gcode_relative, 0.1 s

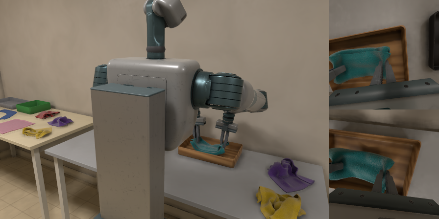R 752 -96 876, 0 10 -99, -2 -99 -10, 11. L 756 83 876, 0 -10 -99, 3 99 -11, 10. Base. Camera -666 -417 1532, 85 45 -28, 47 -88 1

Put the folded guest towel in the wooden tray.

T1 G91 G1 X0.6 Y0.3 Z-6.1 A0.0 B0.0 C0.0 S6.3
T2 G91 G1 X0.2 Y-0.6 Z-6.7 A0.0 B0.0 C0.0 S6.3
